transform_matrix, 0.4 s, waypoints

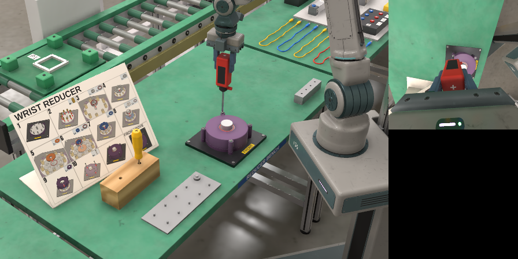R 332 -321 250, 1 0 -100, -75 66 -1, 42. Base. Camera 811 1182 1152, -20 -78 -59, -97 25 0
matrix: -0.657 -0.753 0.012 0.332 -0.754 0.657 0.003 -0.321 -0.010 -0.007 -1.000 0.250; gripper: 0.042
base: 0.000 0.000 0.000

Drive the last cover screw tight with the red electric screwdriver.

matrix: -0.659 -0.752 0.000 0.331 -0.752 0.659 0.004 -0.322 -0.003 0.003 -1.000 0.241; gripper: 0.032
base: 0.000 0.000 -0.001
